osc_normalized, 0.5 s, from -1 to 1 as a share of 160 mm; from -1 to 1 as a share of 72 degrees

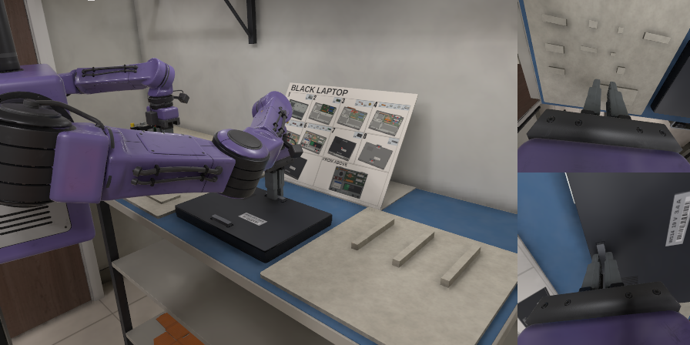R 566 63 43, 1 0 -100, -96 -26 -1, 11. L 390 376 116, 0 1 -100, 26 -97 -1, 16. Base. Camera 94 -742 445, 44 83 -35, 87 -48 -4

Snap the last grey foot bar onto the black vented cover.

[-0.001, 0.006, 0.089, 0.000, 0.000, 0.000, 1.00, 0.000, 0.000, 0.000, 0.000, 0.000, 0.000, 0.67, 0.000, 0.000, 0.000]
